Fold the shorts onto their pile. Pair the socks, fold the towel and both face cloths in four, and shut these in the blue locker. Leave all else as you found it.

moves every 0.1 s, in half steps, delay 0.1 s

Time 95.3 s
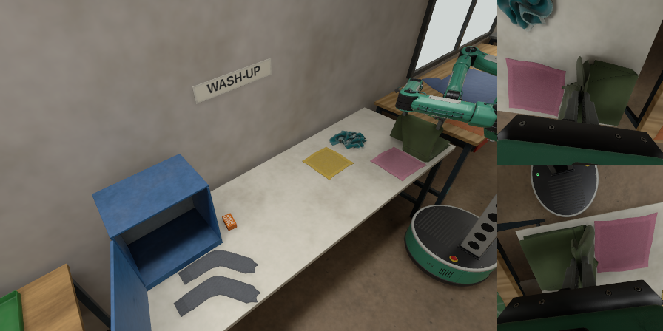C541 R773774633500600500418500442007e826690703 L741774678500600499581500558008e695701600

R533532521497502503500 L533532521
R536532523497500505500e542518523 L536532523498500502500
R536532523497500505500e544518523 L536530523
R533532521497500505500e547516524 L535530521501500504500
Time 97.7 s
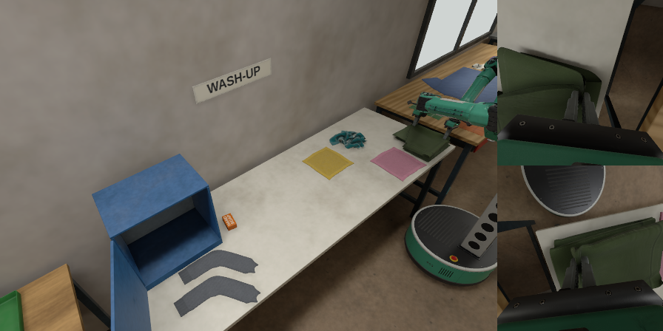C541 R814817661480597486421476444007e888716716 L781817707491599493581512558008e745728634

R507506503e516508496 L507504503500500502500
hold
hold
hold
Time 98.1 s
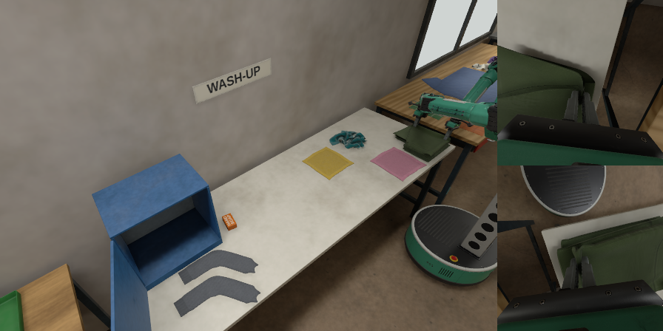C541 R816819663479597485421474444007e893718715 L783819708490599492581513558008e750730635

hold
R502498500500500500510 L503498497500500500506
R504498501500500500521 L504496499500500500520
R507496503 L504496501
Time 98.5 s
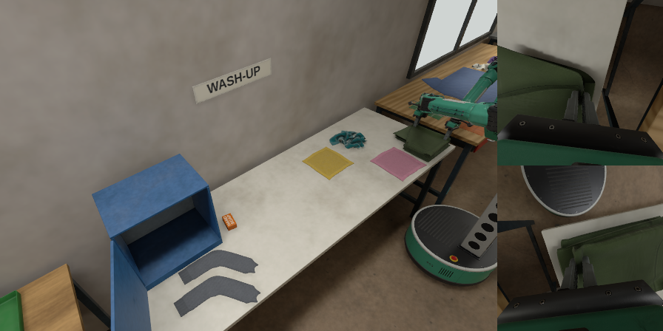C541 R816819663479597485421474444018e893718715 L784819708490599492581513558014e750730635

R507494503500500502514 L502496500500500500514
R506494501 L502496500
R506490501502500498500 L502490500502500498500
R504472501506500490500 L501470496503500495500
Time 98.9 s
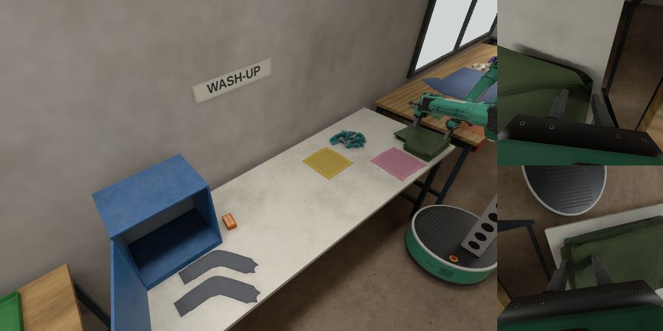C541 R818819664478596485421474444042e895717715 L784819709490599492581513558042e752730635

R502452500511500485500 L496450493505500493500
R502440498514500480500 L494438493506500490500
R503438497514500480500e456452512 L494436493508500490500
R504438499514500480500e451452509 L496436493506500490500
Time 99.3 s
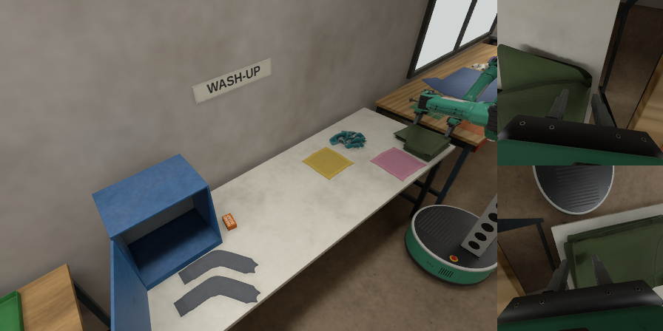C541 R818810665487599491419484443042e891712716 L784811709494600495581508558042e744725634

R504438501514502480500 L496434491506502492500
R502440502509506486500 L486422485503514495500
R498442502503512493500 L474412475502526498500
R497444503500516500500 L463410465500530498500
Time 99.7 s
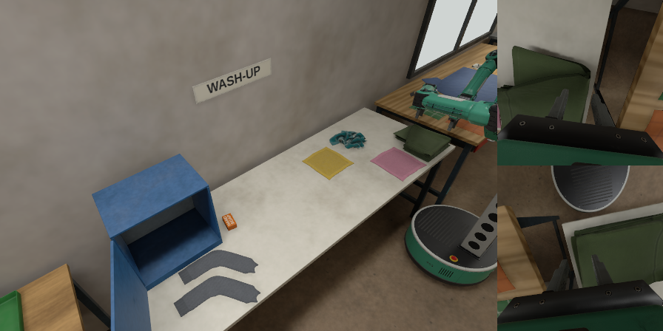C541 R819798665499600500417499444042e883703718 L783797707499600500583501555042e734718632

R497444505500516500500 L457414456500532498500e436444469
R495444507500516500500 L450422450498532500500
R494444508500516500500 L445428445498532500500
R494446510500516500500 L441436439498532500500
